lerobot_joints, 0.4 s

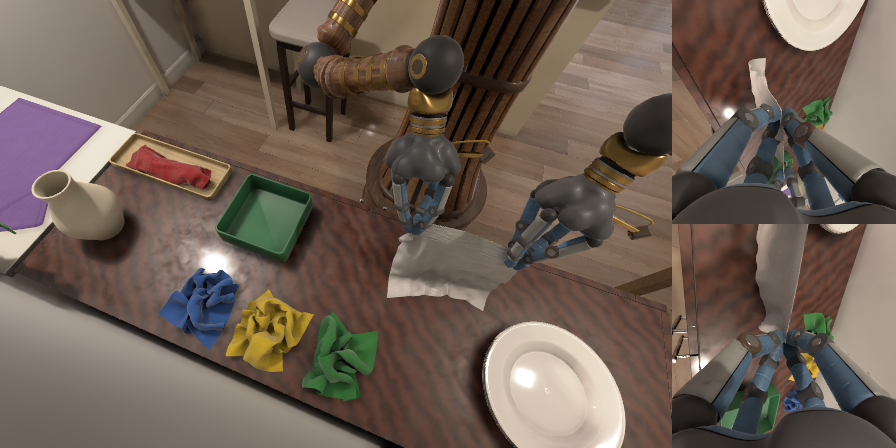R joints 39 43 -69 120 33 -99 84, 697 -64 188, 48 20 -85, 77 -56 31, 0, tips 0 -11 181, 13 3 182, 0 8 182, -10 -1 181. L joints 55 62 -86 122 48 -82 -78, 699 145 187, 48 -21 -85, 69 68 22, 0, tips 0 7 182, 14 -4 182, 2 -11 184, -12 -2 183. Torso joints 353. Base. Camera 1036 -112 745, -44 -15 -88, -35 93 2
{"right_j1.pos": 38.7, "right_j2.pos": 43.2, "right_j3.pos": -69.3, "right_j4.pos": 120.3, "right_j5.pos": 32.6, "right_j6.pos": -98.6, "right_j7.pos": 84.3, "right_grip.pos": 0, "right_thumb_x.pos": 0.0, "right_thumb_y.pos": -11.4, "right_thumb_z.pos": 181.1, "right_index_x.pos": 12.9, "right_index_y.pos": 2.6, "right_index_z.pos": 181.9, "right_middle_x.pos": -0.1, "right_middle_y.pos": 8.3, "right_middle_z.pos": 181.8, "right_ring_x.pos": -10.1, "right_ring_y.pos": -1.5, "right_ring_z.pos": 180.8, "left_j1.pos": 54.9, "left_j2.pos": 62.0, "left_j3.pos": -86.4, "left_j4.pos": 122.0, "left_j5.pos": 47.6, "left_j6.pos": -82.1, "left_j7.pos": -77.8, "left_grip.pos": 0, "left_thumb_x.pos": 0.0, "left_thumb_y.pos": 6.7, "left_thumb_z.pos": 182.3, "left_index_x.pos": 14.5, "left_index_y.pos": -4.1, "left_index_z.pos": 181.7, "left_middle_x.pos": 1.9, "left_middle_y.pos": -11.4, "left_middle_z.pos": 184.3, "left_ring_x.pos": -12.3, "left_ring_y.pos": -1.6, "left_ring_z.pos": 182.9, "t1.pos": 353.1, "forward.pos": 0.0, "left.pos": 0.0, "turn_left.pos": 0.0}

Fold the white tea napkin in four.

{"right_j1.pos": 43.7, "right_j2.pos": 39.0, "right_j3.pos": -75.5, "right_j4.pos": 124.6, "right_j5.pos": 27.0, "right_j6.pos": -97.5, "right_j7.pos": 83.9, "right_grip.pos": 0, "right_thumb_x.pos": 0.0, "right_thumb_y.pos": 2.4, "right_thumb_z.pos": 173.3, "right_index_x.pos": -7.0, "right_index_y.pos": 0.4, "right_index_z.pos": 171.0, "right_middle_x.pos": -0.1, "right_middle_y.pos": -8.8, "right_middle_z.pos": 171.9, "right_ring_x.pos": 6.7, "right_ring_y.pos": 0.4, "right_ring_z.pos": 170.9, "left_j1.pos": 59.0, "left_j2.pos": 59.4, "left_j3.pos": -91.4, "left_j4.pos": 126.4, "left_j5.pos": 41.9, "left_j6.pos": -81.0, "left_j7.pos": -76.7, "left_grip.pos": 0, "left_thumb_x.pos": 0.0, "left_thumb_y.pos": -7.8, "left_thumb_z.pos": 175.2, "left_index_x.pos": -4.4, "left_index_y.pos": 0.3, "left_index_z.pos": 171.4, "left_middle_x.pos": -0.1, "left_middle_y.pos": 10.9, "left_middle_z.pos": 172.9, "left_ring_x.pos": 8.2, "left_ring_y.pos": -0.4, "left_ring_z.pos": 171.4, "t1.pos": 353.3, "forward.pos": 0.0, "left.pos": 0.0, "turn_left.pos": 0.0}
